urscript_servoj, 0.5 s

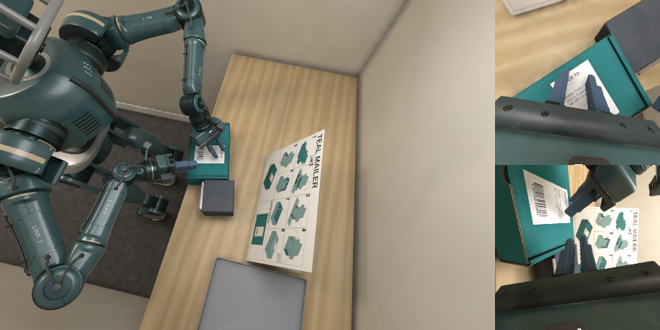R joints 73 54 -101 143 -4 -61 -5, 415 -74 926, 80 47 -38, 33 19 92, 10. L joints 100 26 -110 109 67 -54 59, 484 14 885, 41 -27 -87, -56 -83 -1, 29. Torso joints 337. Base. Camera 622 -357 1655, -3 40 -92, 98 17 4
servoj([1.2679, 0.9417, -1.7657, 2.4917, -0.0773, -1.0621, -0.0906]) # right
rq_move(232) # right
servoj([1.7503, 0.4602, -1.9255, 1.9084, 1.1767, -0.9456, 1.0218]) # left
rq_move(189) # left
set_torso([0.337])
set_base([0.000, 0.000, 0.0000])

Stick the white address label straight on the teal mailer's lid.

servoj([1.2694, 0.9465, -1.7648, 2.4887, -0.0747, -1.0536, -0.0919]) # right
servoj([1.7217, 0.4632, -1.9363, 1.8790, 1.1539, -0.9205, 1.0042]) # left
